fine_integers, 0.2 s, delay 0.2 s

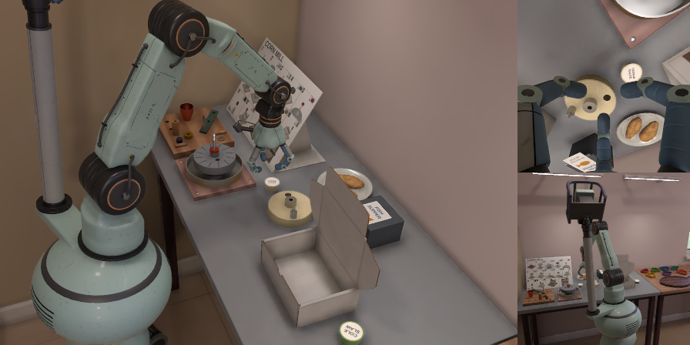R 435 -33 124, -1 1 -100, 100 6 -1, 46, tips 0 -32 133, 27 15 133, -26 15 132. Base. Camera -474 -962 1082, 55 58 -60, 74 -67 3
43526,-3302,12430,-21450,-22727,-18,4609,0,-3153,13276,2694,1540,13294,-2649,1527,13237,0,0,0

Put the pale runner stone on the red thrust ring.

45089,-11078,8823,-23006,-21362,50,4618,0,-3123,13207,2685,1535,13302,-2734,1512,13242,-2,0,0
